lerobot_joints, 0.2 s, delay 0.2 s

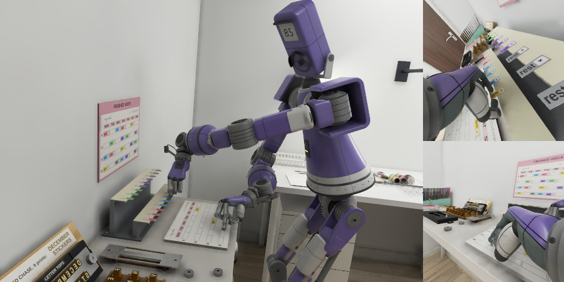R joints 45 -2 -84 81 -47 -49 111, 389 268 38, 35 60 -72, 87 8 49, 0, tips 21 44 80, 18 45 124, 6 43 74, -10 40 66. L joints 89 -1 -93 49 46 -101 132, 568 72 56, 1 5 -100, -19 -98 -5, 10, tips 17 -29 107, 18 -65 108, 6 -44 74, -10 -40 66. Torso joints 476. Base. Camera 520 1203 519, -7 -98 -21, -100 6 8
{"right_j1.pos": 44.9, "right_j2.pos": -2.4, "right_j3.pos": -83.6, "right_j4.pos": 80.7, "right_j5.pos": -47.4, "right_j6.pos": -48.5, "right_j7.pos": 111.2, "right_grip.pos": 0, "right_thumb_x.pos": 20.9, "right_thumb_y.pos": 43.8, "right_thumb_z.pos": 80.3, "right_index_x.pos": 17.8, "right_index_y.pos": 45.1, "right_index_z.pos": 123.5, "right_middle_x.pos": 5.9, "right_middle_y.pos": 43.4, "right_middle_z.pos": 74.3, "right_ring_x.pos": -10.0, "right_ring_y.pos": 40.4, "right_ring_z.pos": 66.5, "left_j1.pos": 89.3, "left_j2.pos": -0.5, "left_j3.pos": -93.4, "left_j4.pos": 48.6, "left_j5.pos": 46.4, "left_j6.pos": -101.0, "left_j7.pos": 132.3, "left_grip.pos": 11, "left_thumb_x.pos": 17.3, "left_thumb_y.pos": -28.9, "left_thumb_z.pos": 106.8, "left_index_x.pos": 17.8, "left_index_y.pos": -64.8, "left_index_z.pos": 107.6, "left_middle_x.pos": 6.0, "left_middle_y.pos": -43.6, "left_middle_z.pos": 74.2, "left_ring_x.pos": -10.0, "left_ring_y.pos": -40.2, "left_ring_z.pos": 65.9, "t1.pos": 476.5, "forward.pos": 0.0, "left.pos": 0.0, "turn_left.pos": 0.0}

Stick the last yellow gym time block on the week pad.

{"right_j1.pos": 44.9, "right_j2.pos": -2.4, "right_j3.pos": -83.6, "right_j4.pos": 80.7, "right_j5.pos": -47.3, "right_j6.pos": -48.5, "right_j7.pos": 111.2, "right_grip.pos": 0, "right_thumb_x.pos": 20.9, "right_thumb_y.pos": 44.4, "right_thumb_z.pos": 80.4, "right_index_x.pos": 17.5, "right_index_y.pos": 46.8, "right_index_z.pos": 123.9, "right_middle_x.pos": 5.9, "right_middle_y.pos": 43.4, "right_middle_z.pos": 74.2, "right_ring_x.pos": -10.0, "right_ring_y.pos": 40.4, "right_ring_z.pos": 66.4, "left_j1.pos": 89.3, "left_j2.pos": -0.5, "left_j3.pos": -93.4, "left_j4.pos": 48.5, "left_j5.pos": 46.4, "left_j6.pos": -101.0, "left_j7.pos": 132.3, "left_grip.pos": 1, "left_thumb_x.pos": 17.3, "left_thumb_y.pos": -33.8, "left_thumb_z.pos": 105.8, "left_index_x.pos": 17.8, "left_index_y.pos": -57.5, "left_index_z.pos": 107.8, "left_middle_x.pos": 5.7, "left_middle_y.pos": -43.7, "left_middle_z.pos": 73.8, "left_ring_x.pos": -10.1, "left_ring_y.pos": -40.2, "left_ring_z.pos": 66.0, "t1.pos": 476.5, "forward.pos": -0.1, "left.pos": 0.0, "turn_left.pos": 0.0}
